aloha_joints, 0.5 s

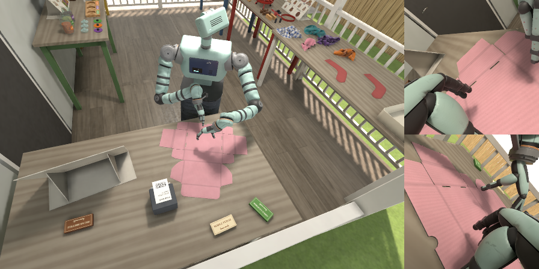R joints 41 15 -54 127 46 -123 91, 378 34 848, 10 5 -99, 91 39 11, 60, tips 13 -11 103, 13 87 104, 5 36 62. L joints 58 38 -35 90 105 -91 -5, 532 83 871, -1 1 -100, -19 98 1, 81, tips 13 10 103, 18 -89 104, 3 -89 105. Torso joints 205. Base. Camera 1263 75 1839, -61 -2 -79, -12 99 7
[1.017, 0.659, -0.619, 1.573, 1.829, -1.585, -0.084, 1.00, 0.013, 0.010, 0.103, 0.018, -0.089, 0.104, 0.003, -0.089, 0.105, 0.712, 0.266, -0.939, 2.224, 0.796, -2.148, 1.595, 0.74, 0.013, -0.011, 0.103, 0.013, 0.087, 0.104, 0.005, 0.036, 0.062, 0.205, 0.000, 0.000, 0.000]

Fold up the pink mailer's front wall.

[0.935, 0.599, -0.633, 1.499, 1.717, -1.495, -0.215, 1.00, 0.013, 0.010, 0.103, 0.018, -0.089, 0.104, 0.003, -0.089, 0.105, 0.699, 0.326, -1.023, 2.148, 0.654, -1.946, 1.555, 0.43, 0.013, 0.008, 0.092, 0.013, 0.070, 0.093, 0.005, 0.036, 0.062, 0.205, 0.000, 0.000, 0.000]
